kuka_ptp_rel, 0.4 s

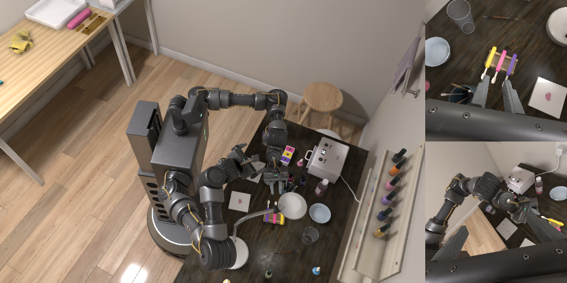R joints 125 45 -57 138 -67 19 -7, 367 -98 449, 41 69 -60, 68 -66 -31, 110. L joints 91 9 -82 103 -70 -11 -80, 505 -75 138, 20 -47 -86, -98 -17 -14, 26. Torso joints 605. Base. Camera 347 -784 1583, -11 54 -83, 98 18 -2

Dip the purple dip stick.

R: PTP_REL {A1 0.10, A2 -0.15, A3 0.00, A4 0.03, A5 -0.03, A6 -0.04, A7 0.16}
L: PTP_REL {A1 -2.75, A2 -8.53, A3 -4.28, A4 -14.38, A5 0.47, A6 7.99, A7 -10.91}
